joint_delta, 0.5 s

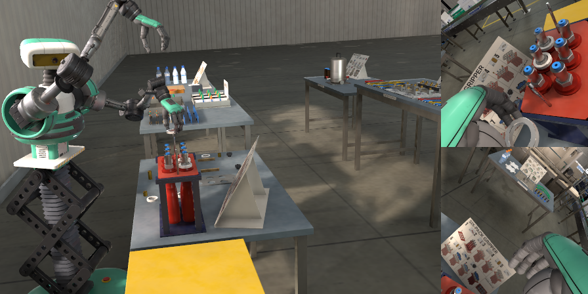R joints 125 15 -60 66 76 -104 34, 503 -31 693, 6 0 -100, 96 27 6, 38, tips 15 20 124, 21 74 125, 4 73 125, -13 74 122, -28 76 109. L joints 59 40 -40 111 60 -86 16, 506 106 334, 0 0 -100, -82 57 0, 44, tips 15 -14 124, 24 -74 125, 6 -73 125, -10 -42 56, -22 -41 51. Torso joints 287. Base. Camera 1000 -1754 799, -15 95 -28, 99 14 -5

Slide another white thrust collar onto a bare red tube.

R500500500500500500500499t500500500i500500500m500500500r500500500l500500500 L660300428303429453554485t501482497i499511498m500508498r499499499l500500499 B500500500
